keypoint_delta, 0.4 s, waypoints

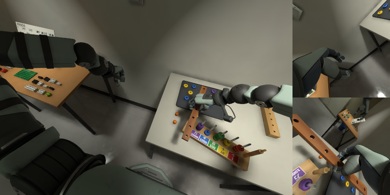R 243 509 292, -1 100 1, -86 -1 51, 23, tips 13 20 104, 20 55 105, 5 56 105, -9 36 47. L -137 453 428, 0 100 1, -22 1 -97, 38, tips 13 -14 104, 20 -64 106, 5 -65 105, -8 -34 55. Base. Head 21 54. Camera 692, 0 81 58, 100 0 0

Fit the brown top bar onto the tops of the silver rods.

R524487483482500500518501498t502518495i499490497m499493497r500500500 L500500500498500496500500504t500500500m500500500r500501499 B500500500 E499500
